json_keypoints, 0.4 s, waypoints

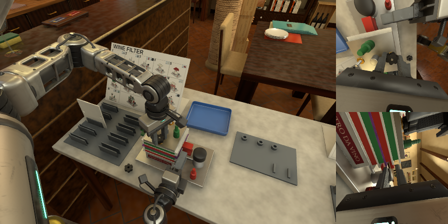R 433 88 98, 86 51 0, 0 0 100, 21. L 391 167 153, 0 0 -100, -99 -11 0, 30. Base. Camera 192 -179 662, 40 59 -70, 82 -57 -1
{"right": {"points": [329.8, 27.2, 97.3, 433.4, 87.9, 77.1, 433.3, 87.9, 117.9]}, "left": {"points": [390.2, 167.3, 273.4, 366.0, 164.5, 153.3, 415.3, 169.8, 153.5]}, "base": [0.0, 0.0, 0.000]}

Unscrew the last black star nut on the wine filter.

{"right": {"points": [329.9, 26.9, 97.4, 433.4, 87.7, 77.2, 433.3, 87.7, 118.1]}, "left": {"points": [391.0, 166.3, 274.5, 385.1, 157.3, 154.6, 396.3, 174.4, 154.5]}, "base": [0.1, 0.0, 0.000]}
